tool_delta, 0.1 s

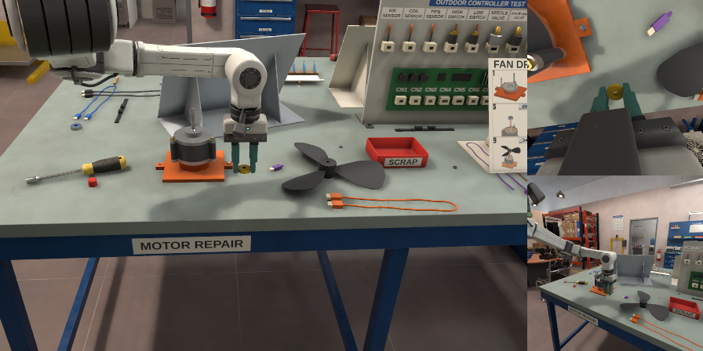R -25 537 952, 0 100 0, 100 0 9, 29. Base. Camera 1479, 2 51 86, 100 -4 0

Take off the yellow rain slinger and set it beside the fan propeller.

R494507530499500500471 B500500500
